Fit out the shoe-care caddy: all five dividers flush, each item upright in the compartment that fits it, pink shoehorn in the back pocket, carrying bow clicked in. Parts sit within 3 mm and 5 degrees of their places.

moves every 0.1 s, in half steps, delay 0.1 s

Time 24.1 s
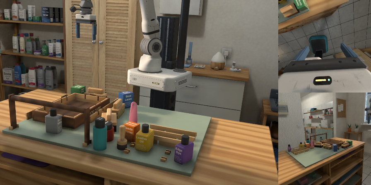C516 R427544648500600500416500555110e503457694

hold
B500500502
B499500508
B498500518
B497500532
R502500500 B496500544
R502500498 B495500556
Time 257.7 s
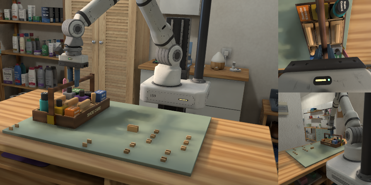C516 R436582532500600500406500534017e496473584

R500500500
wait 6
R500502502
R500508502
R500512502
R500516500
R500522500
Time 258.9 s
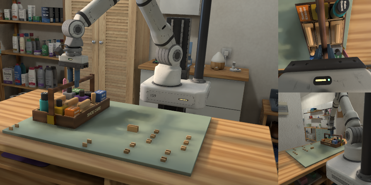C516 R436582532500600500406500534017e496473584

R500526500
R502526502502500498500
hold
hold
R500510500
R500500500500500500500
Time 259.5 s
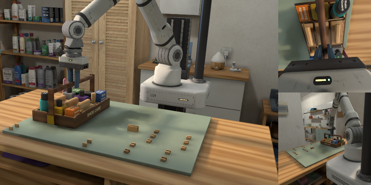C516 R436583532500600500406499534017e496474583

R500496500
R500494500
hold
hold
hold
R500498500
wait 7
R500500500500500500513
hold
hold
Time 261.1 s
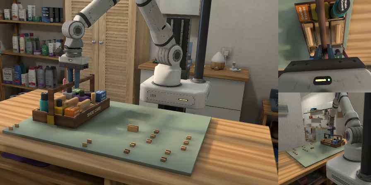C516 R436583532500600500406500534017e496474583

hold
hold
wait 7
R500480500
R502458500
R502426502
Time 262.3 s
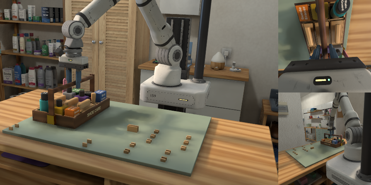C516 R436582532500600500406500534030e496473584

R506410503
R515400513
R528406524
R544420538
R559436549
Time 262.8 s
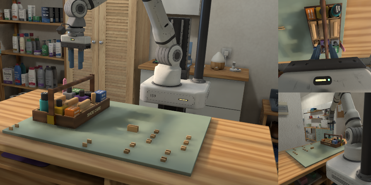C516 R439561535500600500406499534030e505466591

R569456558
R574470562500500500530
R561484553
R546492538
R526500522
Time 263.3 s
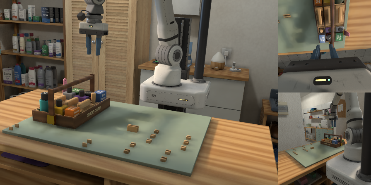C516 R455550548499600500406499534036e522458605

R515502513
R507500507
hold
hold
hold
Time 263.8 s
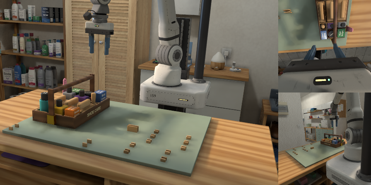C516 R459550552499600500406499534060e525457608

hold
hold
hold
hold
hold
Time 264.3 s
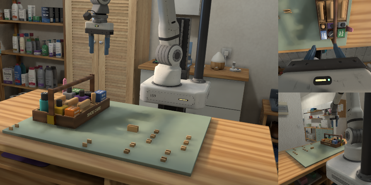C516 R459550552499600500406499534060e525457608

hold
hold
hold
hold
hold
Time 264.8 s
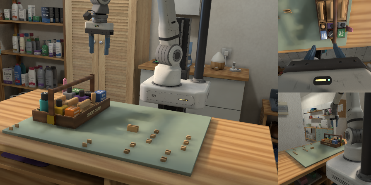C516 R459550552499600500406499534060e525457608

done
